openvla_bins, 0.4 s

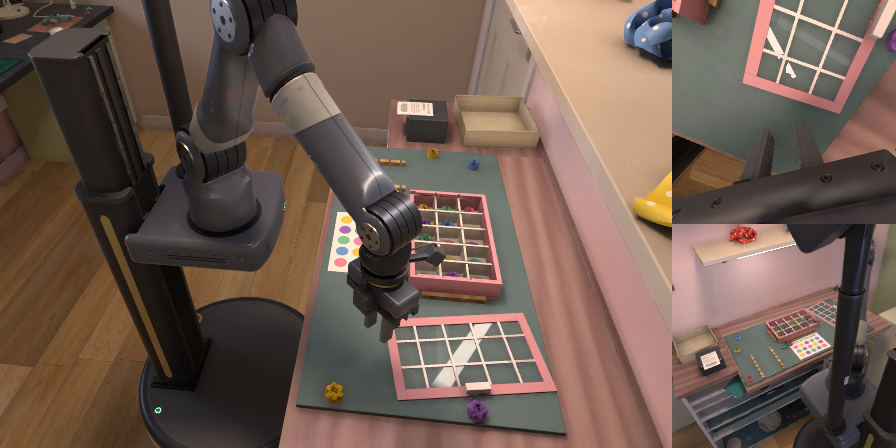R 69 168 783, 0 75 66, 62 52 -59, 27. Base. Camera 734, 0 -75 -66

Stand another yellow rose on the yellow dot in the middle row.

81 165 97 128 128 128 63 128 128 128
